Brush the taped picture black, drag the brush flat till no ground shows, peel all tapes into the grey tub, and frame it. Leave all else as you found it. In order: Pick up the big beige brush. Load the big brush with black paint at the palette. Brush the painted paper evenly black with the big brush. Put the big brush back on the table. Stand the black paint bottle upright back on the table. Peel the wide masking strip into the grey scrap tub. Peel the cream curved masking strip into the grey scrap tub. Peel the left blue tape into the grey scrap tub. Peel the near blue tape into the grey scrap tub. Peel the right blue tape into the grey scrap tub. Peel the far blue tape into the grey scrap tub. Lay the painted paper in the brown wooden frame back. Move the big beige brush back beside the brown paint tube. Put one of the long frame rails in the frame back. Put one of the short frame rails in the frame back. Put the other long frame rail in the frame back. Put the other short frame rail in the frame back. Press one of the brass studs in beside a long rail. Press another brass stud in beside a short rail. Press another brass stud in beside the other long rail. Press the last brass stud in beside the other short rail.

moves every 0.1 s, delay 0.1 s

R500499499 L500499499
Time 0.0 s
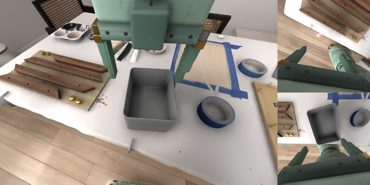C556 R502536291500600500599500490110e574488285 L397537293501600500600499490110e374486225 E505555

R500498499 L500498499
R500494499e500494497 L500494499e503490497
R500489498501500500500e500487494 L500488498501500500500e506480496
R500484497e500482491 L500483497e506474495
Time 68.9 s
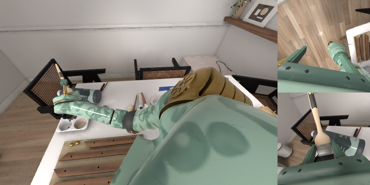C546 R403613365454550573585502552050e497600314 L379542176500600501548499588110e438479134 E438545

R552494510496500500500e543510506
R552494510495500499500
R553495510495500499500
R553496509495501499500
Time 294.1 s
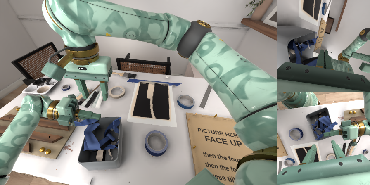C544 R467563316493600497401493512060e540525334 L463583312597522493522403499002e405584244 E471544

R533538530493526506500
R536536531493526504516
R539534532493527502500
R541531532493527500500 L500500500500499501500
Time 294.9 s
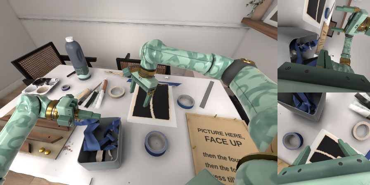C544 R502593344478597490444495582092e583548329 L462584312595531500531405501002e403584242 E471544

R551517529495526494500 L497504503498489514500
R553514529495526494500 L497504503498489514500
R554511527496527494500 L497504502498489513500
R555509526497527493500 L497505502498489513500
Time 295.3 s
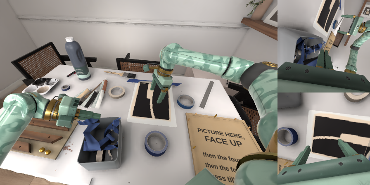C544 R524601357481598490482507598092e595547323 L461586314585551514549414512002e398582239 E471544

R556508525497526492500 L496506502498489513500
R557506524498527492500 L497508502497488513500
R557504522499527493500 L497510502496488513500
R559503521500527493500 L496511502496488512500
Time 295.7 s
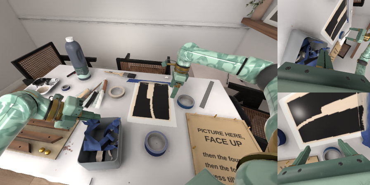C544 R550605368488599492525511596092e603544317 L460589315570567525562426525002e395578239 E471544

R559502520500527493500 L497513502495488511500
R559500518501527494500 L497515501494489511500
R560499517502527495500 L498520501495491509500
R560499515502527496500 L498524500497494506500
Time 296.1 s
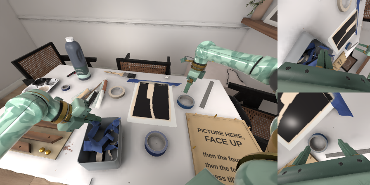C544 R576606377495600495563507577092e608543313 L458596316551580530568441542002e394575241 E471544

R561499514502528496500 L498527499499497503500e507514494
R556498512502526497500 L499526499e507516492
R534498507502516498500 L500515499e504510496
L500504499e502503499
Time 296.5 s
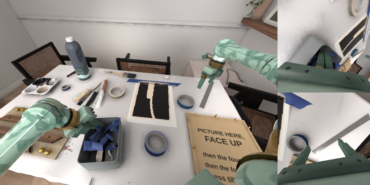C544 R603606382499600499589501545092e610542312 L458607316545584531569445548002e397580239 E471544

L500500499
hold
R500500500
R500500500
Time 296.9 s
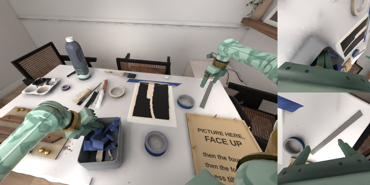C544 R605605383500600500591500541092e610542312 L458608316545584531569445548002e397581239 E471544

L500499500500500500517
hold
hold
hold
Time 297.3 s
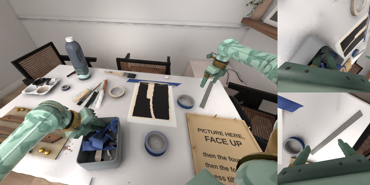C544 R605606383500600500591500541092e610542312 L458608316545584531569445548019e397581239 E471544

hold
hold
L497494498
L493483496
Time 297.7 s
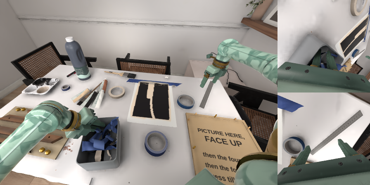C544 R605606383500600500591500541092e610542312 L458608316545584531569445548019e397581239 E471544

L489475494
L487472492
L486470490
L484467488
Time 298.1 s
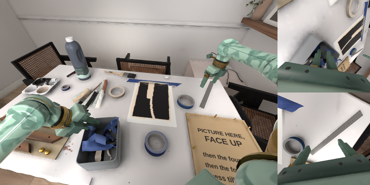C544 R605606383500600500591500541092e610542312 L453599314545584532569445548019e392575238 E471544

L482465487
L482464487
L487473489499500500500
L494487495
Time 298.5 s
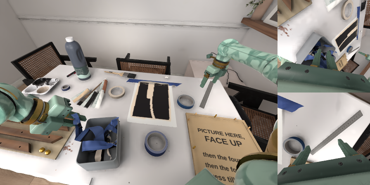C544 R605606383500600500591500541092e610542312 L446584308545584532569445547019e384565235 E471544

hold
L500500500
hold
hold
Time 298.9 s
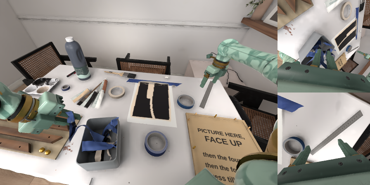C544 R605606383500600500591500541092e610542312 L444580307545584531569446548019e383563235 E471544

hold
hold
hold
hold
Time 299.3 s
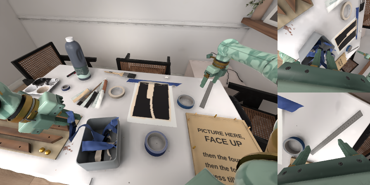C544 R605606383500600500591500541092e610542312 L444580307545584531569446548019e383563235 E471544

hold
L507486501499503507500
L514472503498506514500e508466534
L518466504497507516500e513457539
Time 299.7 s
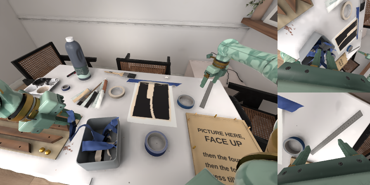C544 R605605383501600500591500541092e610542312 L447576307539587529574451546019e385555242 E471544

L517466503497507516500
L516467503497506516500
L516467503497506516500
L516466503497507516500
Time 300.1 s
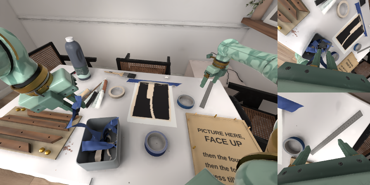C544 R605605383500600500591500541092e610542312 L454562309519596521588474540019e393533256 E471544

L515468503497507515500
L509480502498504510500
L503493500
hold
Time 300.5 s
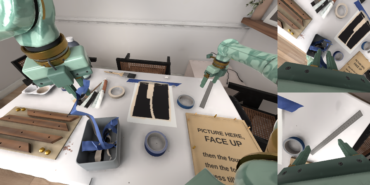C544 R605606383500600500591500541092e609542312 L459551310503599517594492533019e401519261 E471544

hold
hold
hold
hold
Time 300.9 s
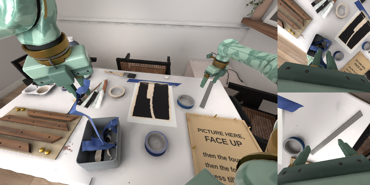C544 R605606383500600500591500541092e610542312 L459551310503599517594492533019e401519261 E471544

hold
hold
hold
hold
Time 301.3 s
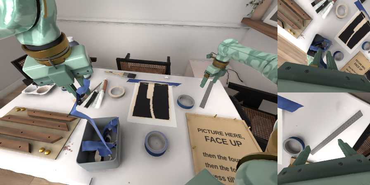C544 R605606383500600500591500541092e610542312 L459551310503599517594492533019e401519261 E471544

hold
hold
hold
hold
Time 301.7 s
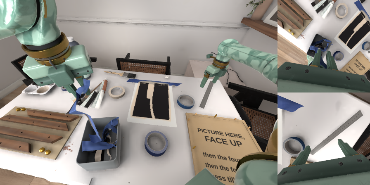C544 R605606383500600500591500541092e610542312 L459551310503599517594492533019e401519261 E471544

hold
hold
hold
hold
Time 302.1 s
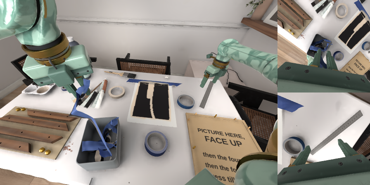C544 R605606383500600500591500541092e610542312 L459551310503599517594492533019e401519261 E471544

hold
hold
hold
hold
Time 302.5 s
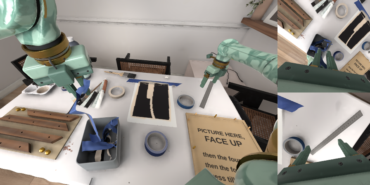C544 R605606383500600500591500541092e610542312 L459551310503599517594492533019e401519261 E471544

hold
hold
hold
hold
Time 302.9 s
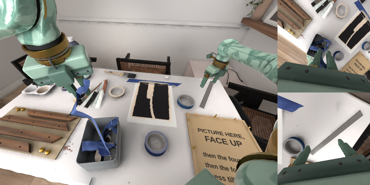C544 R605606383500600500591500541092e610542312 L459551310503599517594492533019e401519261 E471544

hold
hold
hold
hold
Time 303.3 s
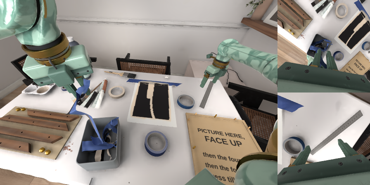C544 R605606383500600500591500541092e610542312 L459551310503599517594492533019e401519261 E471544

hold
hold
hold
hold
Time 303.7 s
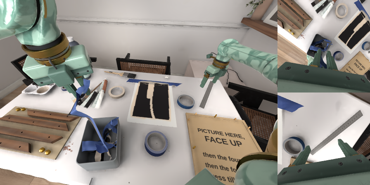C544 R605606383500600500591500541092e610542312 L459551310503599517594492533019e401519261 E471544

hold
hold
hold
hold
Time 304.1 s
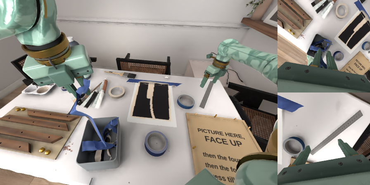C544 R605606383500600500591500541092e610542312 L459551310503599517594492533019e401519261 E471544

hold
hold
hold
hold
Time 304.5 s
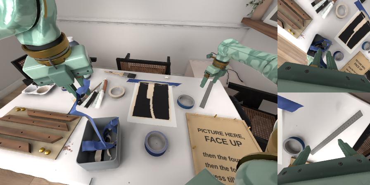C544 R605606383500600500591500541092e610542312 L459551310503599517594492533019e401519261 E471544

hold
hold
hold
hold
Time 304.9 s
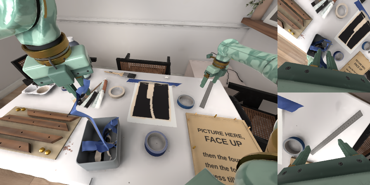C544 R605606383500600500591500541092e610542312 L459551310503599517594492533019e401519261 E471544

hold
hold
hold
hold
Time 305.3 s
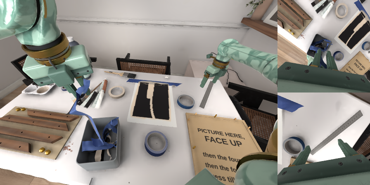C544 R605606383500600500591500541092e610542312 L459551310503599517594492533019e401519261 E471544

hold
hold
hold
hold
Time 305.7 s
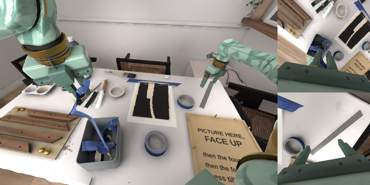C544 R605606383500600500591500541092e610542312 L459551310503599517594492533019e401519261 E471544

hold
hold
hold
hold
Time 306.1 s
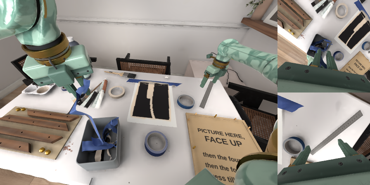C544 R605606383500600500591500541092e610542312 L459551310503599517594492533019e401519261 E471544

hold
hold
hold
hold
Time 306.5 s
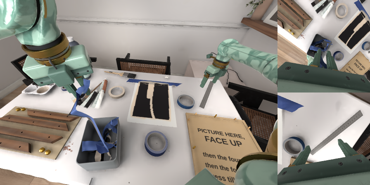C544 R605606383500600500591500541092e610542312 L459551310503599517594492533019e401519261 E471544

hold
hold
hold
hold
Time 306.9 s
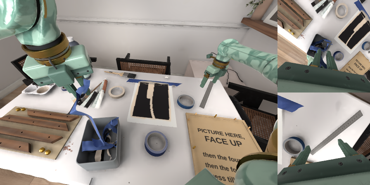C544 R605606383500600500591500541092e610542312 L459551310503599517594492533019e401519261 E471544

hold
hold
hold
hold
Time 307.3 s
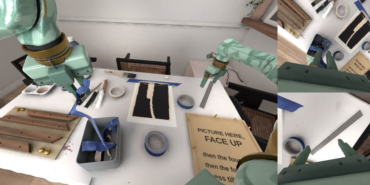C544 R605606383500600500591500541092e610542312 L459551310503599517594492533019e401519261 E471544

hold
hold
hold
hold
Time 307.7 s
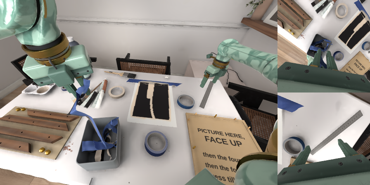C544 R605606383500600500591500541092e610542312 L459551310503599517594492533019e401519261 E471544

hold
hold
hold
hold
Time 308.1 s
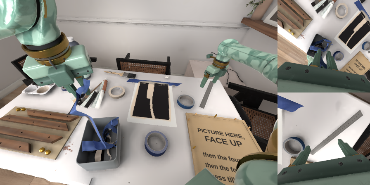C544 R605606383500600500591500541092e610542312 L459551310503599517594492533019e401519261 E471544

hold
hold
hold
hold
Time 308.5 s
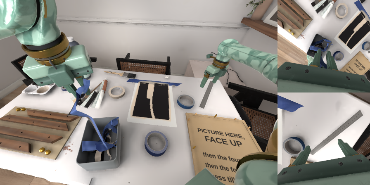C544 R605606383500600500591500541092e610542312 L459551310503599517594492533019e401519261 E471544

hold
hold
hold
hold
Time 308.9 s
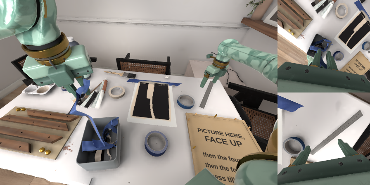C544 R605606383500600500591500541092e610542312 L459551310503599517594492533019e401519261 E471544

hold
hold
hold
hold
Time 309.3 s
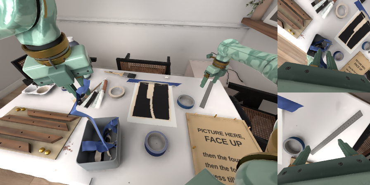C544 R605606383500600500591500541092e610542312 L459551310503599517594492533019e401519261 E471544

hold
hold
hold
L503499500501508501500e502506503
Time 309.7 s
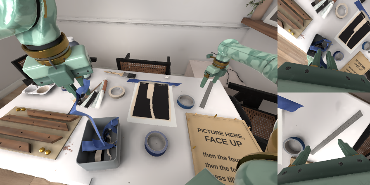C544 R605606383500600500591500541092e610542312 L459551310503599517594492533019e401519261 E471544

L505498500501516501500
L506498500501518501500
L506498500501518502500
L506498499502518502500e504510505
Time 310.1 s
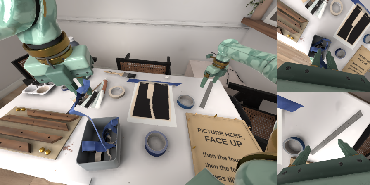C544 R605606383500600500591500541092e610542312 L460551310505598518599493515019e402522262 E471544

L505498499502518502500e504511505
L505499500501517502500e504509504
L506499500501517502500e505508504
L506499500501518502500
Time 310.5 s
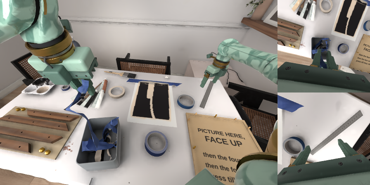C544 R605605383500600500591500541092e610541311 L463550310507598518599496487019e404526264 E471544

L505501500501518502500
L505501500502518502500
L505501500502518502500
L506502501501517502500
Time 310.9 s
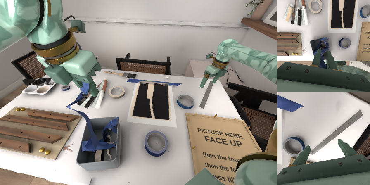C544 R605606383500600500591500541092e610542312 L465551311509598518592499460019e406529266 E471544

L505503501501517502500
L505504501501518502500
L505504501502518501500e503507502
L505504501502518501500e501503501
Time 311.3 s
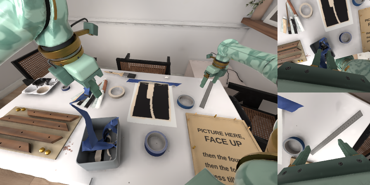C544 R605606383500600500591500541092e610542312 L468552311511598517575503434019e408534268 E471544

L504505501501517502500e503504502
L504506501501517502500
L505508501502518502500
L505512501502518502500
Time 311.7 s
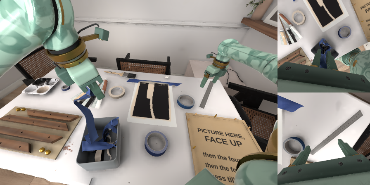C544 R605605383500600500591500541092e610542312 L470555312514598516554506416019e410538269 E471544

L504515501501517502500e503513501
L502522500501511501500e500517499
L501529499501505500500e500526497
L500532499e501530495
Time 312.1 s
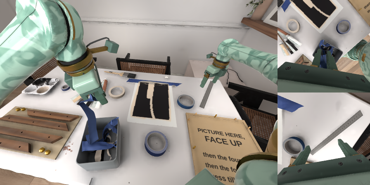C544 R605605383500600500591500541092e610541311 L471562313515598515536508407019e411543269 E471544

L499530499e502528494
L499518499e502517496
hold
L500500499
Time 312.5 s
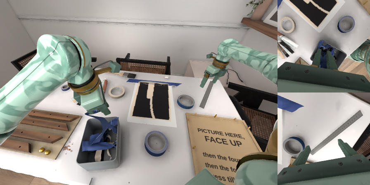C544 R605606383500600500591500541092e610542312 L471574313515598515535509407019e411554267 E471544

hold
hold
hold
hold
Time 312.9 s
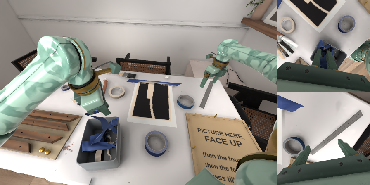C544 R605606383500600500591500541092e610542312 L471574313515598515535509407019e411555267 E471544

hold
hold
hold
hold
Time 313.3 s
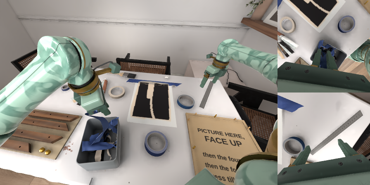C544 R605606383500600500591500541092e610542312 L471574313515598515535509407019e411555267 E471544

hold
hold
L501501500500507501500
L501503500500515502500
